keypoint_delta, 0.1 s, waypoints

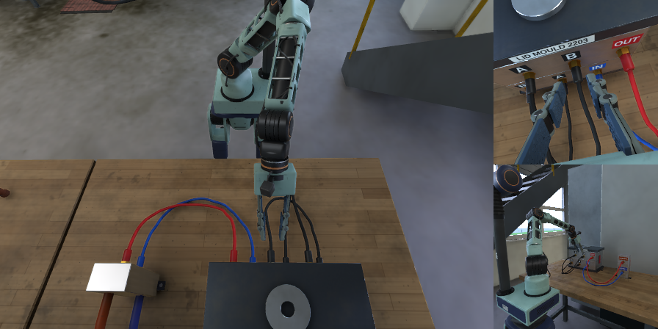R 50 630 185, -1 81 -59, -100 -1 0, 36. Base. Camera 865, -2 85 53, 100 3 0

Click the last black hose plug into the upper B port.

R500429533500501502500501502 B500500500
